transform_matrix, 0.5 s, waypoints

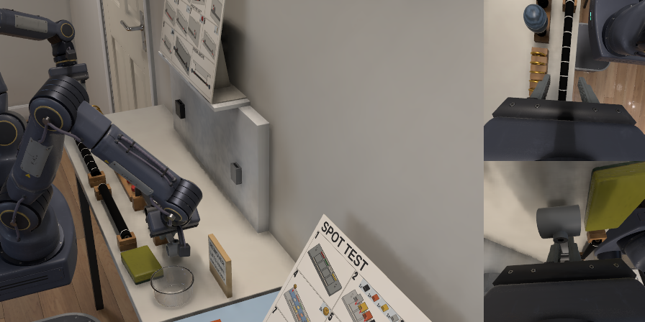R 361 -316 55, -1 64 -77, -100 -1 0, 13. L 271 331 145, 0 -42 -91, -100 -1 1, 55. Base. Camera 32 -1609 954, 33 82 -47, 92 -38 -2
right matrix: 0.008 -1.000 -0.006 0.361 -0.768 -0.010 0.640 -0.316 -0.640 0.000 -0.769 0.055; gripper: 0.013
left matrix: 0.014 -1.000 0.001 0.271 -0.906 -0.013 -0.423 0.331 0.423 0.005 -0.906 0.145; gripper: 0.055
base: 0.000 0.000 0.000

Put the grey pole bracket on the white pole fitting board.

right matrix: 0.009 -1.000 -0.005 0.361 -0.769 -0.010 0.639 -0.315 -0.639 -0.002 -0.769 0.091; gripper: 0.000
